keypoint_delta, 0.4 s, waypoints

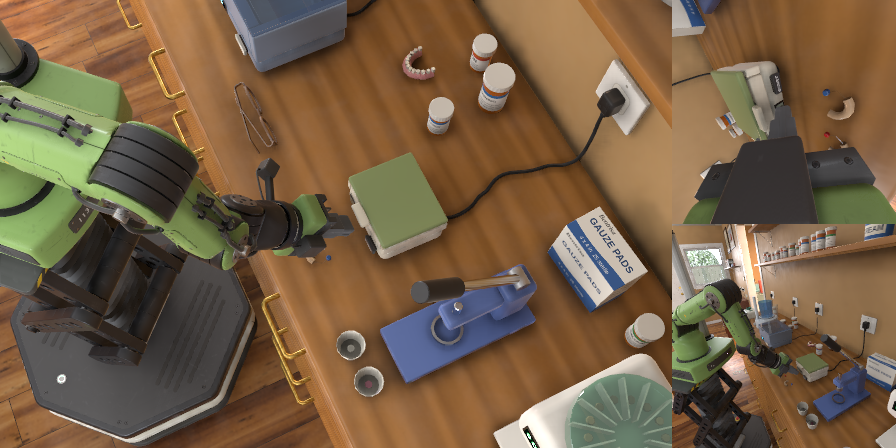R 5 1120 455, 64 71 28, -65 70 -29, 0. Camera 2010, 0 93 38, 100 1 0

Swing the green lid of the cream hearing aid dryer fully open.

R516495507499499500499499500
